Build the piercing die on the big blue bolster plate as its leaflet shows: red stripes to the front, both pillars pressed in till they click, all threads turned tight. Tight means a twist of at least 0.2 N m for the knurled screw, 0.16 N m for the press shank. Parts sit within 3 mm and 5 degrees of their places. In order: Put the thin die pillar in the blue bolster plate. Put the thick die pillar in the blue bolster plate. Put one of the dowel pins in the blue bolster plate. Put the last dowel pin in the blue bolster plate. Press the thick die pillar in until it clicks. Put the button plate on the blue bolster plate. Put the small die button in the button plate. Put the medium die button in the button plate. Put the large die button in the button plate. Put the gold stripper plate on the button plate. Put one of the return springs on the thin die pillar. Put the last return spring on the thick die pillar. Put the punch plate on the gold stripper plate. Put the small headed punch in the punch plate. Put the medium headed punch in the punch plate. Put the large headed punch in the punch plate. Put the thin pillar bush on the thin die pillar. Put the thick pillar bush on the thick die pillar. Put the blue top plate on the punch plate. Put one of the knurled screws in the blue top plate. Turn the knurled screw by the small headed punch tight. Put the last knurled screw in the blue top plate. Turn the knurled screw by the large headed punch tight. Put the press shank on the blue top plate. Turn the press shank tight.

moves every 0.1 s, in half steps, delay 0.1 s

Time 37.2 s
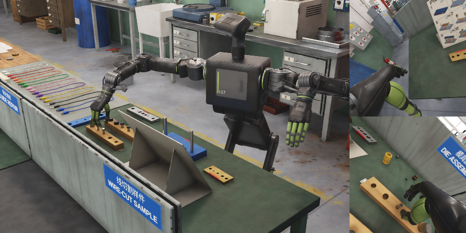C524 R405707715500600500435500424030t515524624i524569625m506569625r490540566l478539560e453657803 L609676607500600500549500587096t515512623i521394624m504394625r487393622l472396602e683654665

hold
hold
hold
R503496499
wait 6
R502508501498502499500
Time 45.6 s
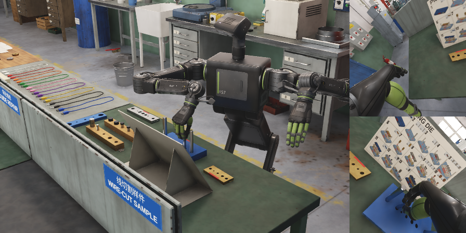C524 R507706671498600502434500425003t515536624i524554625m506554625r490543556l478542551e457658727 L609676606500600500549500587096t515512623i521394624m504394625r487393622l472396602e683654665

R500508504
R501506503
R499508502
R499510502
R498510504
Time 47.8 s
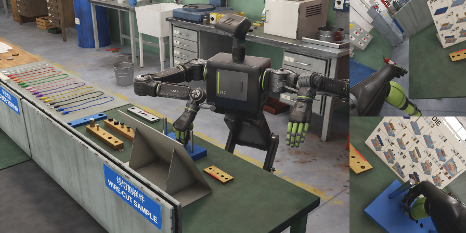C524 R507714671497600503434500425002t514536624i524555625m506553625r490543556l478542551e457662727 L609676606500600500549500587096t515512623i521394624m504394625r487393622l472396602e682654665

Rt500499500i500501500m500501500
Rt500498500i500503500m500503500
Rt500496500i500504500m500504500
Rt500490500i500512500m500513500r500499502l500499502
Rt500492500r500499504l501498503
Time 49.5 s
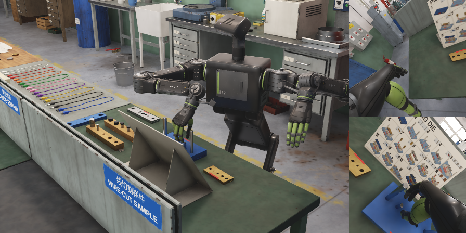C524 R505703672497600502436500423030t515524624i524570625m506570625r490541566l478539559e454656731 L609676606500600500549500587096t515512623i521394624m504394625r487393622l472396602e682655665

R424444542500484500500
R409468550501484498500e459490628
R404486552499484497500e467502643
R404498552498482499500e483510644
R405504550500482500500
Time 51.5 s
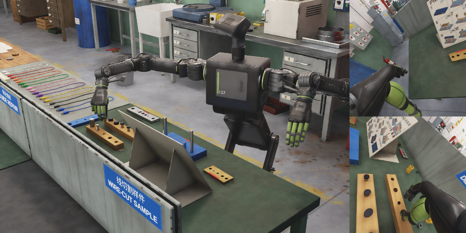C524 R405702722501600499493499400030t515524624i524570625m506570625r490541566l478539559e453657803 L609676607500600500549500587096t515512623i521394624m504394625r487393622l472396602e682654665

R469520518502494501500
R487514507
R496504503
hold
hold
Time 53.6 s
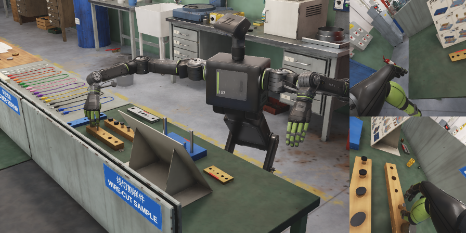C524 R396712726500600499499499400030t515524624i524570625m506570625r490541566l478539559e451659799 L609676607500600500549500587096t515512623i521394624m504394625r487393622l472396602e682654665

R502514501
hold
hold
hold
Rt500505500i500495500m500496500
hold
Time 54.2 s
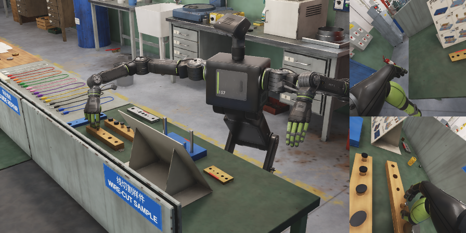C524 R397714726500600499499499400030t515524624i524569625m506570625r490541566l478539559e451659799 L609676607500600500549500587096t515512623i521394624m504394625r487393622l472396602e682654665

Rt500505500i500495500m500496500
Rt500504500i500495500m500496500
Rt500504500i500495500m500496500
Ri500495500m500496500
Rt500504500i500495500m500496500
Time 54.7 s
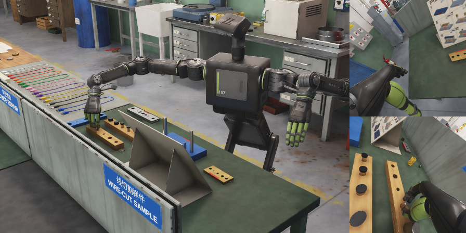C524 R396714726500600499499499400014t515532624i524560625m506562625r490541566l478539559e451659799 L609676607500600500549500587096t515512623i521394624m504394625r487393622l472396602e682654665

Rt500504500i500495500m500496500
Rt500504500i500494500m500496500
Rt500504500i500494500m500496500
Rt500499500i499499499m500496500
Rt500502499i499498499m501500500
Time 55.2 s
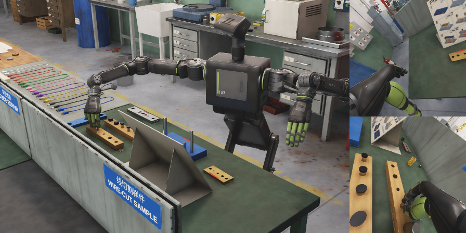C524 R397714726500600499499499400005t515535625i524554626m506557625r490541566l478539559e451659799 L609676607500600500549500587096t515512623i521394624m504394625r487393622l472396602e682654665

Rt501507498i499496499m500499499r500500499
Rt501512496i499494498m500498498r500500497l501500497
Rt501513496i498493498m499495498
Rt501511497r500500497
Rm500494497r500500497l500500498
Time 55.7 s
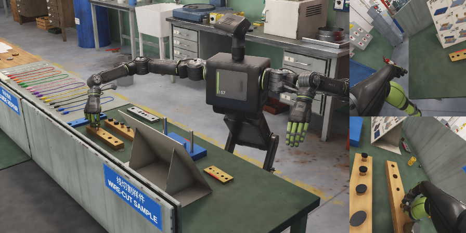C524 R396714726500600499499499400002t515538624i524552626m506557625r490541563l479539557e451659799 L609676607500600500549500587096t515512623i521394624m504394625r487393622l472396602e682654665

Rl500500498
Ri499495498r500500497l500501498
hold
Rr499500497l500501498
R500490500
R500476500
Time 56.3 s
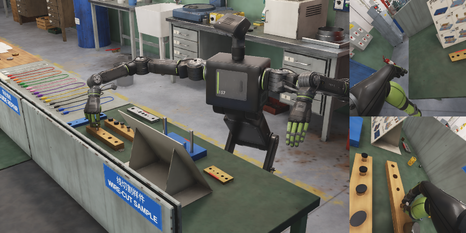C524 R396714726500600499499499400002t515538624i524552626m506557625r490540558l479541553e451659799 L609676607500600500549500587096t515512623i521394624m504394625r487393622l472396602e682654665

R502462501r500501498l500501498
R504450502
R514446498502496501500
R532452494502488501500r500502499
R556462491500478500500
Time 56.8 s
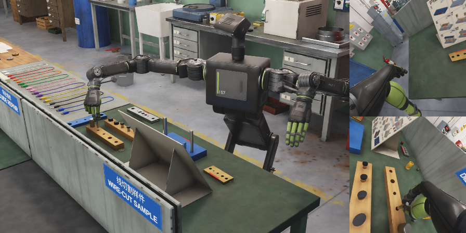C524 R398703726499600500501500400002t515538624i524552626m506557625r490541556l478542551e451658799 L609676607500600500549500587096t515512623i521394624m504394625r487393622l472396602e682654665

R578470488501470498500
R590474486501464498500
R596478484500462500500
R596482484500464500500
R594484483499464497500
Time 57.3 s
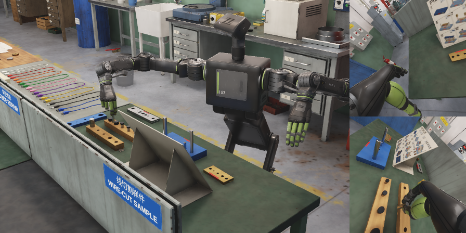C524 R423696722499600500534500406002t515538624i524552626m506557625r490543556l478542551e454656805 L609676607500600500549500587096t515512623i521394624m504394625r487393622l472396602e682654665

R593484485499464497500
R593484485501464498500
R593486485501464498500
R594486483500464500500
R590486486500466500500
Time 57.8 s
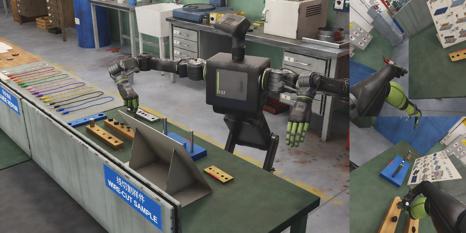C524 R449692717499600500564500423002t515538624i524552626m506557625r490543556l478542551e453656803 L609676607500600500549500587096t515512623i521394624m504394625r487393622l472396602e682654665

R583486486501468498500
R569488488501474498500
R552490491501480498500
R531494496498488499500
R514498498498494499500
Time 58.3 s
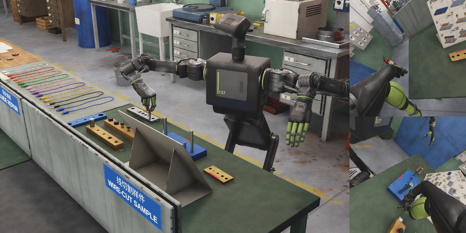C524 R465689714500600500579500439002t515538624i524552626m506557625r490543556l478542551e451657799 L609676607500600500549500587096t515512623i521394624m504394625r487393622l472396602e682654665

hold
hold
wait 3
R499500502
Rt502510496i499496498m499494497
hold
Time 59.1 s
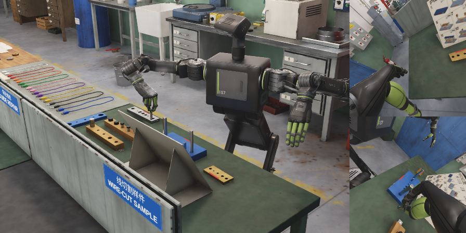C524 R466690714500600500580500440002t515538624i524552626m506557625r490543556l478542551e451657798 L609676607500600500549500587096t515512623i521394624m504394625r487393622l472396602e682654665

hold
hold
B501499500
B505494501
B514485503
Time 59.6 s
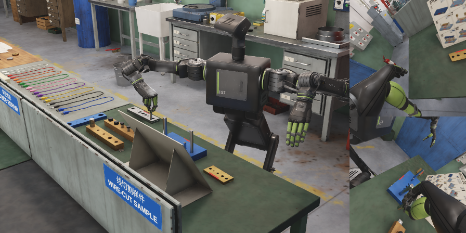C524 R466690714500600500580500440001t516538624i524553625m505557625r490543556l478542551e451657798 L609676607500600500549500587096t515512623i521394624m504394625r487393622l472396602e682654665

B523474505
B531465507
B536459508
B539457509
B538458508
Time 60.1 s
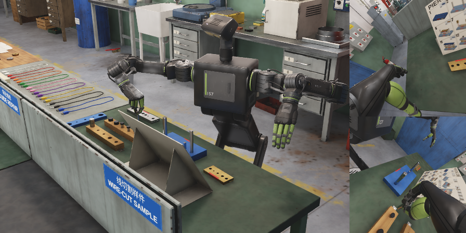C524 R447690708500600500581500441001t516538624i524553625m505557625r490543556l478542551e430657792 L592676603500600500547500588096t515512623i521394624m504394625r487393622l472396602e664654663

B533462507
Rt500509498i499496499 B527469506
B519479505
B509490502
Rt500507498i499497499m500495498
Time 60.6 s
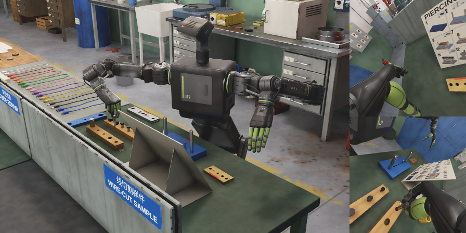C524 R422690699501600500583499444002t515538624i524553626m505557625r490543556l478542551e405657783 L570676598501600500545500589096t515512623i521394624m504394625r487393622l472396602e642654661

Rt500506498m501496498
hold
hold
Ri499498499r500500501
hold
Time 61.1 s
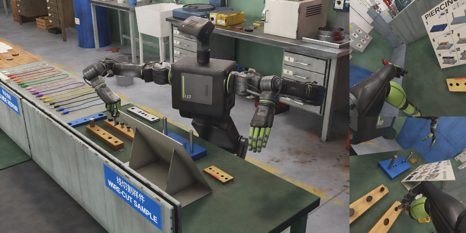C524 R423689699500600500583500444002t515538624i524553626m506558625r490543556l478542551e404657782 L571676598500600500545500589096t515512623i521394624m504394625r487393622l472396602e642654660

hold
hold
hold
R523496500500492500500
R547494495500482500500
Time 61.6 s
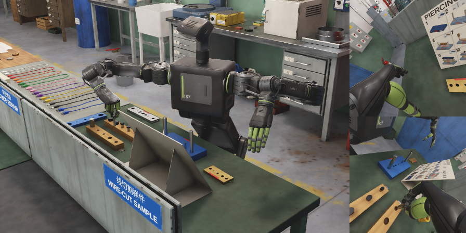C524 R423690699500600500583500444002t515538624i524553626m506558625r490543557l478542551e404657782 L571676598500600500545500589096t515512623i521394624m504394625r487393622l472396602e641654660

R572492491500472500500
R589490489500466500500
R598488489500462500500
R600488490500462500500
R598490489500462500500
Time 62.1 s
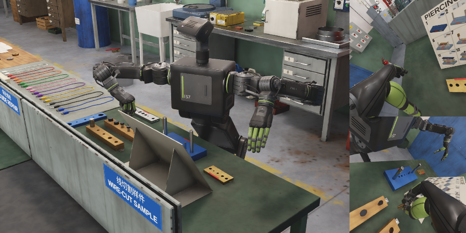C524 R446688696500600500596500471002t515538624i524553626m506558625r490543557l478542551e400659766 L571676598500600500545500589096t515512623i521394624m504394625r487393622l472396602e641654660

R597490491500462500500e496498406 Le498500499
R598492489500462500500e501492397
R598494489500462500500
R597500491501462498500
R596510490501462498500t500508497i499496499m499494497r500500499
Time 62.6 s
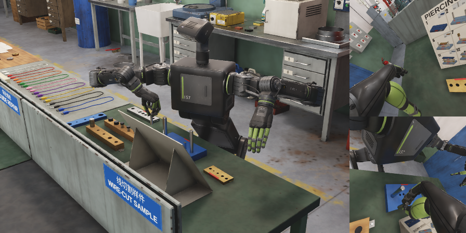C524 R470686693499600500600501504002t515538624i524553626m506558625r490543557l478542551e401658743 L571676598500600500545500589096t515512623i521394624m504394625r487393622l472396602e641655660

R586536491500466500500t500509497m499493497
R568558493498470499500
R538568499499482497500t500510496i499496498
R511568502
R498552503498500499500t500510497e498526511
